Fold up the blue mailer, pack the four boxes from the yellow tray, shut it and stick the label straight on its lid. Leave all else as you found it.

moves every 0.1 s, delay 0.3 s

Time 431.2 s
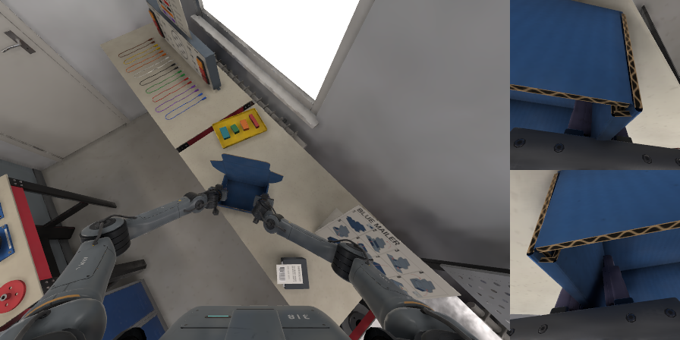C568 R515733300513588545403502525024e574644229 L456735312510589545403500523013e398625248 E500569

R507511495498502494490
R507511495498502494490
R507511495499502494490
R505511496499502495491
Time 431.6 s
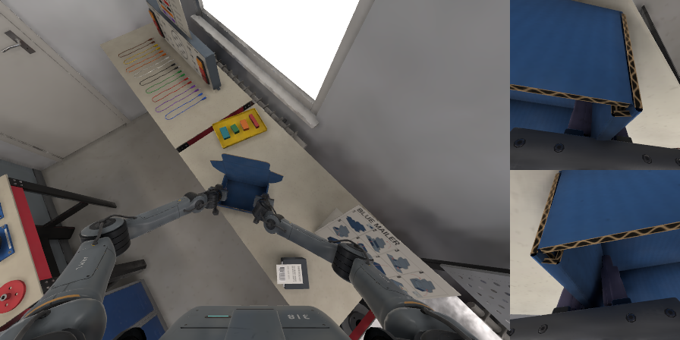C568 R516733300513588545403501525021e575644229 L456735312510589545403500523013e398625248 E500569

R505510496499502495491
R505510496499501495491
hold
R504509496499502495492
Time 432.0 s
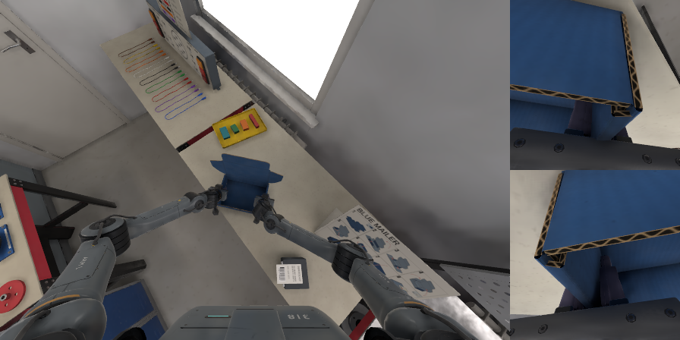C568 R516733300514588545403502525018e574644229 L456735312510589545403500523013e398625248 E500569

R504509496499502496492
R504509496499502496492
hold
hold
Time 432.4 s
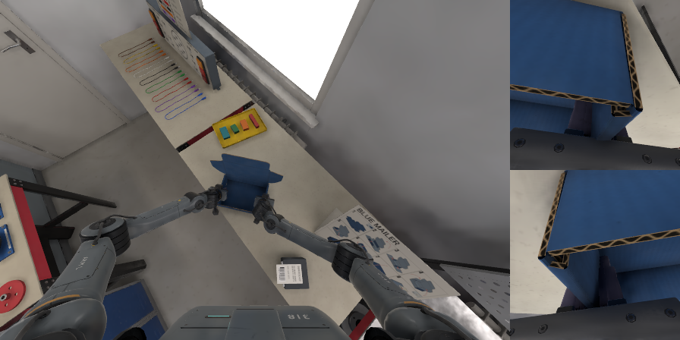C568 R517733299514588545403503525015e574644229 L456735312510589545403500523013e398625248 E500569

R503507496
R503505496
R503502496
R503500496e498498506
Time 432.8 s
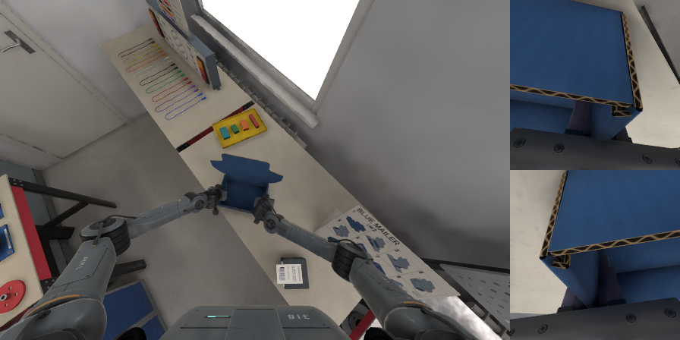C568 R517733299515588545403503525014e574644229 L456735312510589545403500523013e398625248 E500569

hold
hold
hold
R503503499499502497507
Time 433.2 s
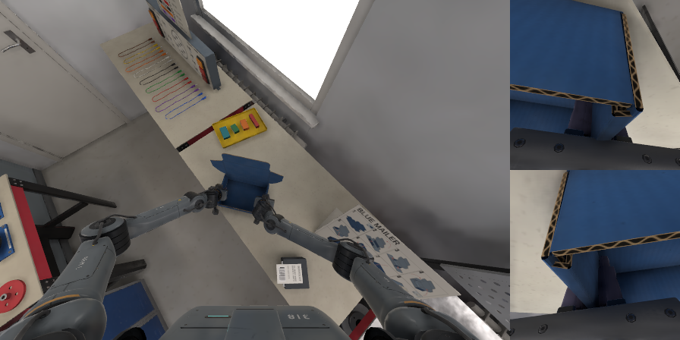C568 R517733299515588545403504525014e575643230 L456735313511589544403500524013e398624248 E500569

R503504499
R503504499
R503505499
R503507499
R502508499500501498507
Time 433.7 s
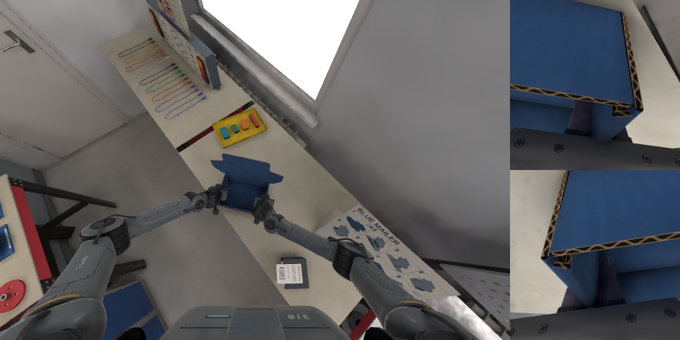C568 R517733299515588545403504525014e575643230 L456735313511589544403500524013e398625248 E500569

R502509499500501499507
R502509499
R502510499
R502511499
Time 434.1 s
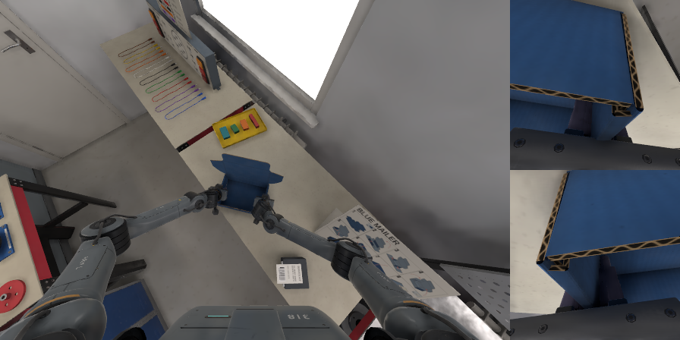C568 R517734299516588544404505526016e574644230 L456735313511589544403500524013e398625248 E500569

R502512499501500498500
R502513500
hold
R502513500
